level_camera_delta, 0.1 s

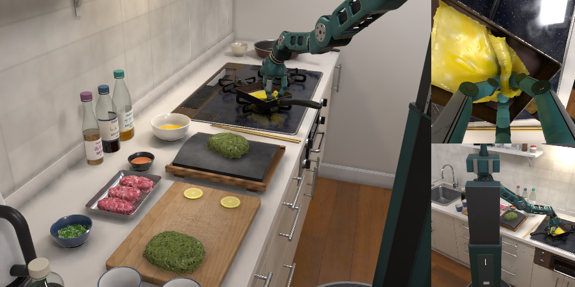R 214 618 1599, 0 100 1, 57 1 -82, 5, tips 0 -7 153, 11 6 153, -11 6 153. Base. Camera 681, 0 45 89, 100 0 0

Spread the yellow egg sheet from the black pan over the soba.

R500496500499500500495t500505498i495497498m504497499 B500500500
